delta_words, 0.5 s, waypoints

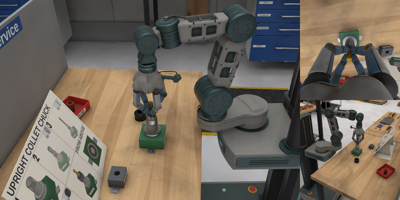R -35 683 907, 0 100 0, -86 0 -50, 13, tips 0 -19 157, 17 0 157, 0 13 157, -15 0 156. Base. Camera 834, -3 58 81, 100 5 0

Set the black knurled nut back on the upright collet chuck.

R right 2 up 50 away 2 ccw 23 open 49t500478501i524500501m500528501r475500501 B500500500
